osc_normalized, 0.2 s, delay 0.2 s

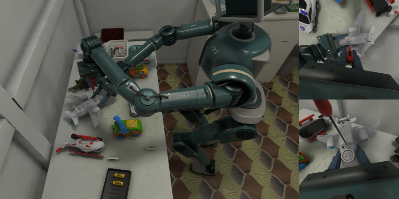R 622 229 791, 47 70 -53, 86 -51 8, 46. L 609 232 926, 15 7 -99, 79 59 17, 17. Base. Camera 216 783 1614, 15 -60 -79, -97 -24 0

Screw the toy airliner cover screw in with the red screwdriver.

[0.000, 0.000, 0.000, 0.000, 0.000, 0.000, 0.33, 0.000, 0.000, -0.011, 0.000, 0.000, 0.000, 0.85, 0.000, 0.000, 0.000]
